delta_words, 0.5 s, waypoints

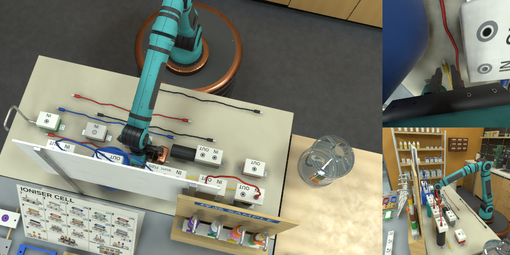R -97 1690 438, 13 98 -17, 27 13 95, 21. Base. Camera 2494, 5 94 33, 100 -5 0

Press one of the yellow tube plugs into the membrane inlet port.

R left 1 down 7 near 1 tipaway 0 close 21 B500500500
